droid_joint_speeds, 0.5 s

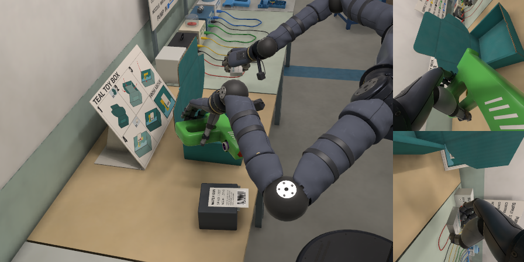R joints 91 39 -114 95 28 -62 45, 664 -255 127, 31 -59 -74, 90 43 3, 44, tips 15 18 124, 21 78 125, 4 75 125, -12 70 122, -28 73 109. L joints 45 65 -37 122 57 -67 -4, 533 287 221, 33 27 -90, -71 70 -5, 85, tips 14 4 125, 21 -100 126, 4 -93 126, -13 -94 122, -28 -93 108. Torso joints 701. Base. Camera 0 1152 966, 43 -68 -59, -87 -49 -6

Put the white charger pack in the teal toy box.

[-0.01, -0.05, 0.05, 0.00, 0.05, -0.30, 0.14, 0.70, 0.000, 0.000, 0.000, 0.000, 0.000, 0.000, 0.000, 0.000, 0.000, 0.000, 0.000, 0.000, 0.000, 0.000, 0.000, 0.17, -0.47, -0.21, -0.09, 0.07, -0.06, -0.37, 0.26, 0.003, 0.001, 0.002, 0.000, -0.003, 0.001, 0.000, 0.000, 0.000, 0.000, 0.000, 0.000, 0.000, 0.000, 0.000, 0.000, 0.000, 0.000, 0.000]
